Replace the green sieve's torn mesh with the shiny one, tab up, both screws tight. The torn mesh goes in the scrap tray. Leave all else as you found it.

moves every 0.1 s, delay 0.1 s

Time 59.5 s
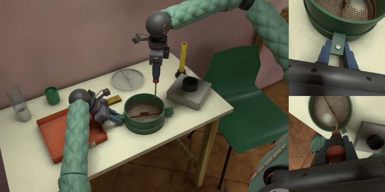C543 R518669469499600500532500595028e622618541 L475727461569571513519500402026e459700329

R528499505500553500500e524491504
R528503505499554500500e523492503
R526507505499553500500e522494503
R521513504500553500500e516495502
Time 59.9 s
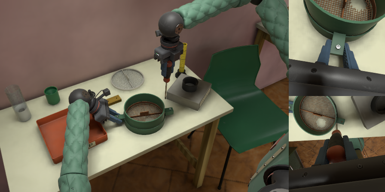C543 R529670471499600500588501547028e634613542 L475727461569571513518500402026e459700329

R516519502500553499500e509497501
R509523501500551499500e501498500
R504523500500548500500e497499499
R501518500500533500500e494501499
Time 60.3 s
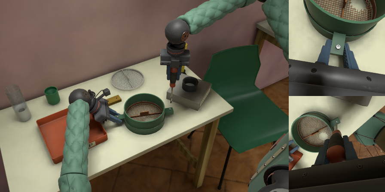C543 R533678472500600500599500486028e637611542 L475727461569571513518500402026e459700329

R501513499500519500500
R501505499500508500500
hold
hold
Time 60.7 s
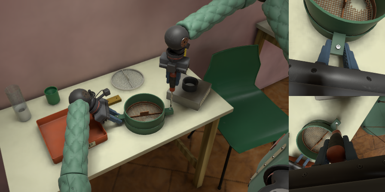C543 R533683472500600500592500461028e637610541 L475727461569571513518500402026e459700329

hold
hold
R501499499
hold
hold
R501498499
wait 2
R501503499
R501506498
R501509498
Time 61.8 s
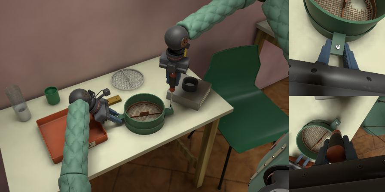C543 R533684471500600500592500461028e636610541 L475727461569571513518500402026e459700329

R501508499
hold
R501502500
hold
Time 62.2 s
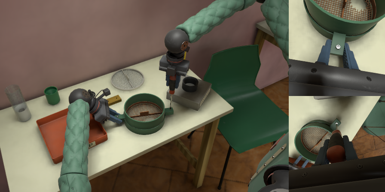C543 R533686471500600500592501461028e636612542 L475727461569571513518500402026e459700329

hold
R501502499500478500500
R501502499500457500500e494516506
R501502500499446500500
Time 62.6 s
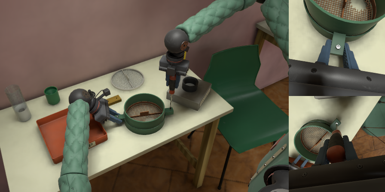C543 R532686471500600500595500470028e635613542 L475727461569571513519500402026e459700329

R501502500499445500500e495520507
R502501499499444500500
R502501499499445501500e495519506
R502501499499445500500
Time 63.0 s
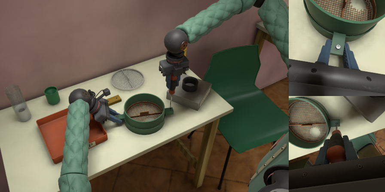C543 R533687471500600500590500545028e634619544 L475727461569571513518500402026e459700329

R501501499499446500500
R501501499499446500500e494518504
R501501499499444500500
R501501499499445500500
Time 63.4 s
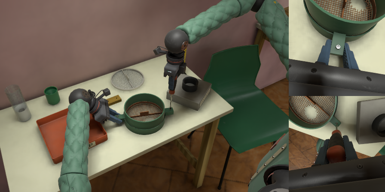C543 R533687471500600500532500595028e634624546 L475727461569571513518500402026e459700329

R501501499499444499500e493518504
R501501499499445499500
R502501499499445500500e494517503
R502501499499445500500
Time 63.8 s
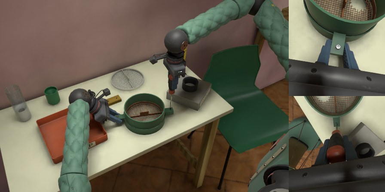C543 R533687471500600501458500591028e633629547 L475727461569571513518500402026e459700329

R502501499499445499500e494516503
R501501499499445499500
R501501499499444499500e493514501
R501501499499445499500
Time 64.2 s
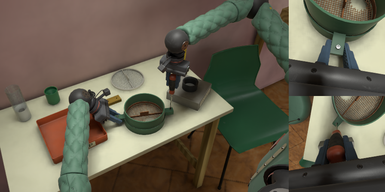C543 R533687471500600501406499535028e632634549 L475727461569571513518500402026e459700329

R502501499500444499500
R502501499500445499500e494516502
R501501500500446499500
R501501500500444499500e494514501
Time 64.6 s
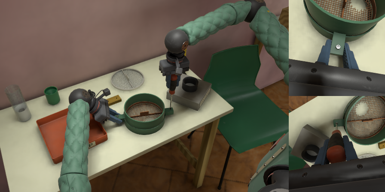C543 R532687471499600501408500460028e631639549 L475727461569571513518500402026e459700329

R501501500500444499500
R501501500500444499500e494513501
R501501500500444499500
R502501499500445500500e496512501
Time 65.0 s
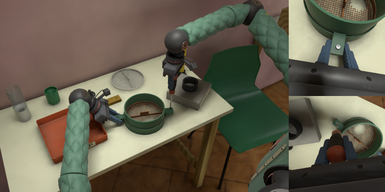C543 R532687471500600500473500404028e629644550 L475727461569571513518500402026e459700329

R502501499500450500500
R501501500500467500500
R501501500
R501501500500497500500
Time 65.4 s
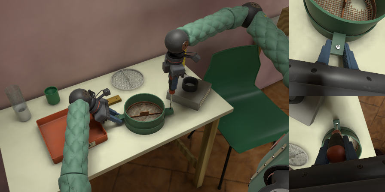C543 R532687471499600500528500404028e629646550 L475727461569571513518500402026e459700329

hold
hold
R501497500
R501493500500504500500
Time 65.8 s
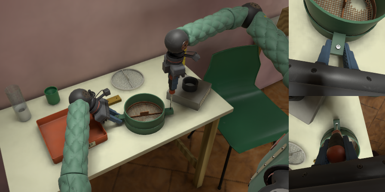C543 R532687471499600500530500405028e629646550 L475727461569571513518500402026e459700329

R501493500500523500500
R501495499500543500500e498492498
R502498499500554500500e498490497
R501498499500556500500
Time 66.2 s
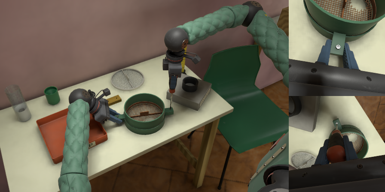C543 R532685471500600500490500400028e629644550 L475727461569571513518500402026e459700329

R501498500500557500500e498494498
R501498500500558500500
R502498500500558500500e500490498
R502498499500557500500
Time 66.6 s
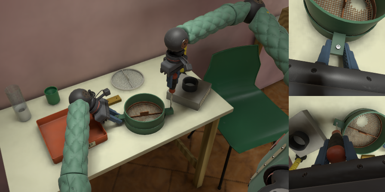C543 R532685471500600500422500438028e630640550 L475727461569571513518500402026e459700329

R501499499500558500500e500490498
R501499499500558500500
R501498500500557500500e499491497
R501498500500557500500
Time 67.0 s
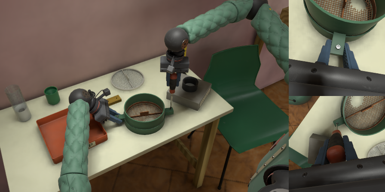C543 R533685471500600500401500515028e632635549 L475727461569571513518500402026e459700329

R501498499500556500500e498491497
R501498499500557500500
R501498499500557500500e499489497
R502499499500558500500
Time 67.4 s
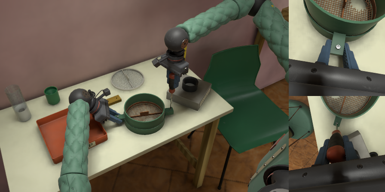C543 R533685471500600500450500587028e633629547 L475727461569571513518500402026e459700329

R501498499500557500500e499489497
R501499499500557500500
R501498499500557500500e498489496
R501499499500557500500
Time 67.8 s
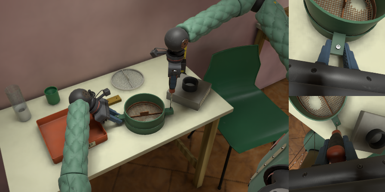C543 R533685471500600500519500598028e634624546 L475727461569571513518500402026e459700329

R501498499500557500500e498488495
R501499499500556500500
R500497499500556500500e498487495
R501498500500553500500
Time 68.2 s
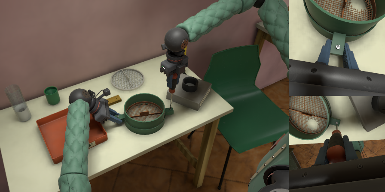C543 R533685471500600500584500554028e635618544 L475727461569571513518500402026e459700329

R501498500500534501500
R501499500500514501500
hold
hold
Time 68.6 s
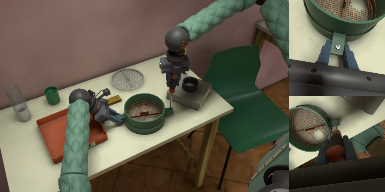C543 R533685471499600500599501516028e636615543 L475727461569571513518500402026e459700329

R501502499
R502506499500496500500
R502505499500477500500e494509502
R501502499500457500500e493514504
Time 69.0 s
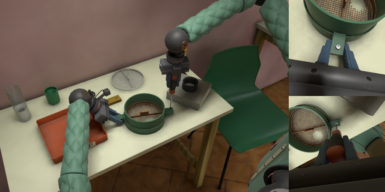C543 R533687471500600500598501521028e635615543 L475727461569571513518500402026e459700329

R501501500500446500500
R501501500500443500500e493521506
R501501500499443500500
R501501499500442500500e493517504
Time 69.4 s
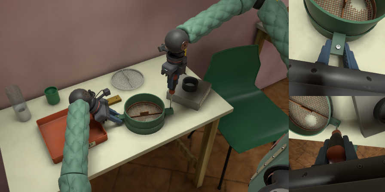C543 R533687471500600500557500582028e635620545 L475727461569571513518500402026e459700329

R501501499500442500500
R501501499500442500500
R501501500499442499500e493519504
R501501500499442499500
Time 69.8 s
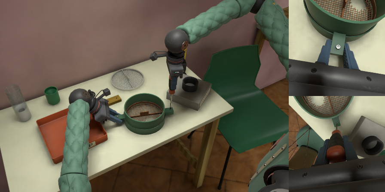C543 R533686471500600500471500596028e633627547 L475727461569571513518500402026e459700329

R502501499500442500500e494516503
R502501499500442500500
R501501499500442499500e493516503
R501501499499442499500
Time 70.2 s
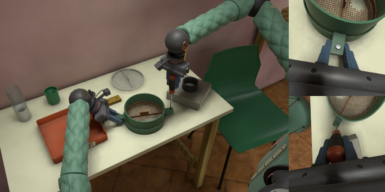C543 R533686471500600501416499554028e633631548 L475727461569571513519500402026e459700329

R501501499500441499500e492516502
R502501499500442499500
R502501499500441499500e494515502
R502501500499442499500
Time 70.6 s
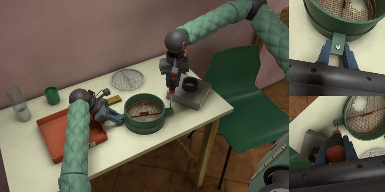C543 R533686471499600501403500476028e631636549 L475727461569571513518500402026e459700329

R501501500500442499500e495514502
R501501500500443499500
R501501499500442499500
R502501499500443499500e494514501
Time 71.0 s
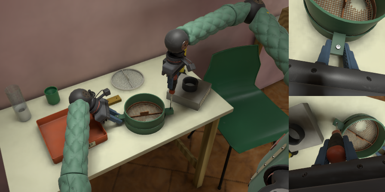C543 R532686471499600500450500413028e631640550 L475727461569571513519500402026e459700329

R502501499500442499500
R502501499500445500500
R502501500500465499500
R501501500500485499500
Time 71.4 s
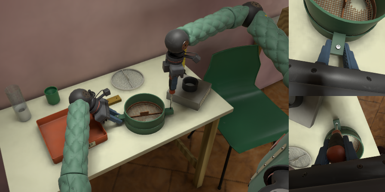C543 R533686471499600500524500403028e630645550 L475727461569571513519500402026e459700329

Re496501499
hold
hold
R502497500
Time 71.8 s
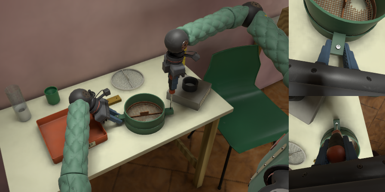C543 R532686471500600500530500405028e630645550 L475727461569571513519500402026e459700329

R502493500500504500500
R502493500500522500500
R501495499500543500500e498492498
R501498499500554500500e499490498
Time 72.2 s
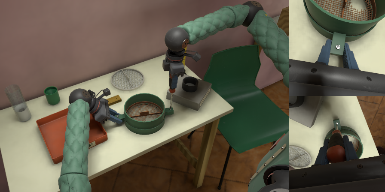C543 R533685471500600500501500400028e630643550 L475727461569571513518500402026e459700329

R501498499500558500500
R501499500500557500500
R501498500500558500500e498491497
R501498500500557500500
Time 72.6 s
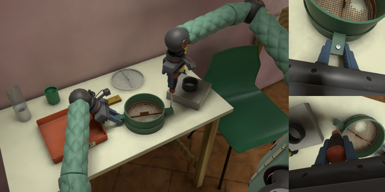C543 R533685471500600500436500424028e631640550 L475727461569571513518500402026e459700329

R502498499500557500500
R501498499500557500500e499492498
R501498499500557500500
R501498499500558500500e499489497
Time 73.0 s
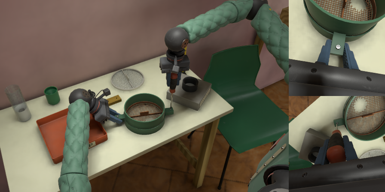C543 R533685471500600500400500494028e632635549 L475727461569571513518500402026e459700329

R501499499500556499500
R501498499500556500500e498490497
R501499499500556500500
R502498499500558500500e499489496
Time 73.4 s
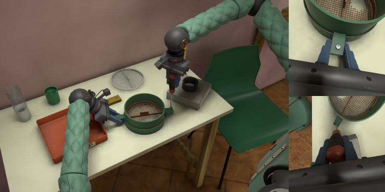C543 R533685471500600500427500568028e633630548 L475727461569571513518500402026e459700329

R501499499500557500500
R501498499500557500500e499489496
R501498499500557500500
R501498499500557500500e498489496
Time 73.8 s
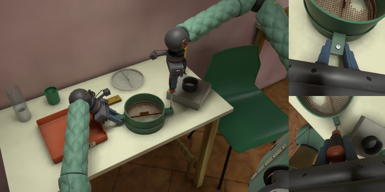C543 R533685471500600500498500600028e634624546 L475727461569571513518500402026e459700329

R501498499500557500500
R501498499500558500500e498487495
R500498499500558500500
R500498500500557500500e498486494
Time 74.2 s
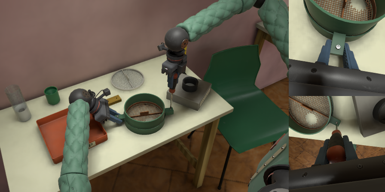C543 R533685471500600499572500570028e635619545 L475727461569571513518500402026e459700329

R501499500500553500500
R501502500500535500500
R501506499500511500500
R501505499500480500500e493510503
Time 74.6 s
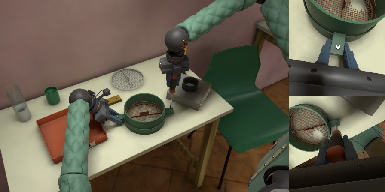C543 R533686471500600499598500517028e636613542 L475727461569571513519500402026e459700329

R502502499500457500500e494515505
R502501499500444500500
R501501500500442500500e492522506
R501501500499442500500
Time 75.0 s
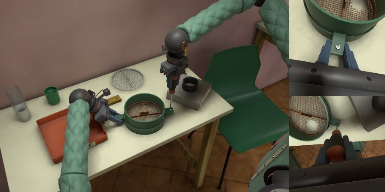C543 R533686471500600500565500576028e635619544 L475727461569571513519500402026e459700329

R501501500499442500500e494519505
R501501499500442500500
R501501499500441500500e493517504
R501501499500441500500
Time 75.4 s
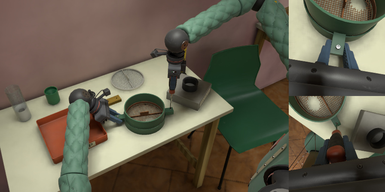C543 R533686471500600500490500599028e634624546 L475727461569571513519500402026e459700329

R501501499499443500500
R501501499499442499500e493518504
R501501499499442499500
R502501499499442500500e495516503
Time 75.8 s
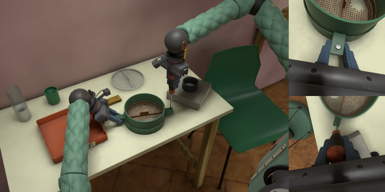C543 R533686471500600500427500569028e633629547 L475727461569571513518500402026e459700329

R502501499499443500500
R502501499499443499500
R501501499500442499500e492517502
R501501499500441499500
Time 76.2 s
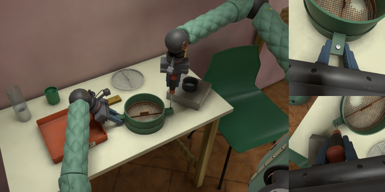C543 R533686471500600501400500496028e632634549 L475727461569571513518500402026e459700329

R501501499500443499500e494515502
R502501499500442499500
R502501500500442499500e495515502
R502501500500442499500
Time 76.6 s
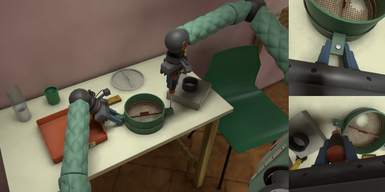C543 R532686471499600501434500425028e631638549 L475727461569571513519500402026e459700329

R501501500500442499500e494513501
R501501499500442499500
R501501499500445499500
R502501500500466500500
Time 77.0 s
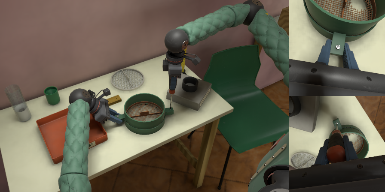C543 R532686471499600500508500400028e630642550 L475727461569571513519500402026e459700329

R502501500500485500500
hold
hold
R501497500
R501493500500503499500e497497499
